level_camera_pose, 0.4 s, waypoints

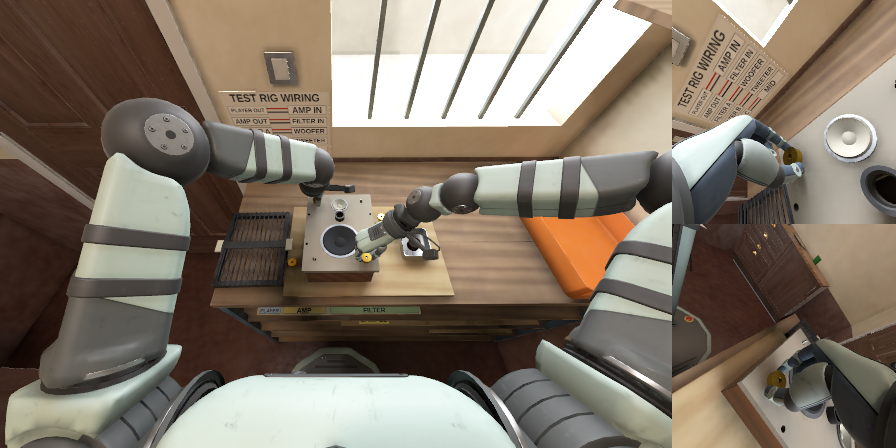R 78 512 253, -1 100 0, -99 0 -16, 10, tips 13 24 104, 13 57 105, 5 37 58, -8 34 52. L -59 512 448, -1 100 -1, 22 -1 -98, 10, tips 13 -23 104, 13 -54 105, 6 -36 58, -8 -34 52. Base. Head 0 55. Camera 636, 0 82 57, 100 0 0
R520628313499600500401500484010t500500500i500500500m500500500r500500500 L485628362499600499522499402010t500500500i500500500m500500500r500500500 B500500500 E500500

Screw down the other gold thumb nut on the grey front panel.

R520628314500600500421500561000t501505499i500494499m500501496r500501497 L485628362499600500444499417000t500487497i502513496m500500495r500500497
